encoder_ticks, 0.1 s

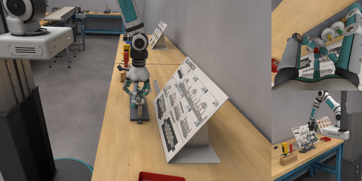R joints 3 41 117 0 22 -11, 507 -21 963, 0 0 -100, 99 13 0, 16, tips 0 -17 132, 104 -33 137, 10 12 133, -9 13 133, -104 -34 137. Torso joints 866. Base. Camera 481 -791 1372, 2 90 -44, 100 -1 3
2081,2510,3384,2051,2297,1928,16,0,-17,132,104,-33,137,10,12,133,-9,13,133,-104,-34,137,866,0,0,2048

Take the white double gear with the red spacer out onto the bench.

2125,2494,3438,2049,2260,1903,12,0,-15,131,102,-33,138,8,11,132,-8,11,132,-107,-35,135,866,0,0,2048
